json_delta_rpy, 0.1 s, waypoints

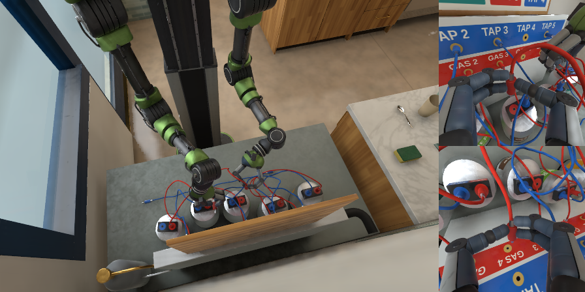R 551 24 292, 20 34 -92, -9 94 33, 6, tips 0 -12 126, 12 11 130, -12 12 131. L 516 154 327, 89 -40 -23, -43 -90 -8, 7, tips 0 12 126, 12 -11 130, -12 -13 130. Base. Camera 790 38 1250, -46 4 -89, 14 99 -3

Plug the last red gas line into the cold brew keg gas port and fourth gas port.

{"right": {"position": {"x": 62.6, "y": -3.1, "z": -42.0}, "rotation": {"roll": -4.5, "pitch": 2.3, "yaw": 4.8}, "grip": 0.00, "thumb": {"thumb_x": 0.0, "thumb_y": 13.9, "thumb_z": -9.2}, "index": {"index_x": 0.0, "index_y": -11.8, "index_z": -6.9}, "middle": {"middle_x": 0.0, "middle_y": -13.4, "middle_z": -7.5}}, "left": {"position": {"x": 15.3, "y": -15.2, "z": -72.6}, "rotation": {"roll": -2.2, "pitch": -3.3, "yaw": 0.1}, "grip": 0.00, "thumb": {"thumb_x": 0.0, "thumb_y": -14.2, "thumb_z": -9.6}, "index": {"index_x": 0.0, "index_y": 12.6, "index_z": -7.1}, "middle": {"middle_x": 0.0, "middle_y": 13.4, "middle_z": -7.5}}, "base": {"forward": -0.1, "left": -0.3, "turn_left": 0.0}}
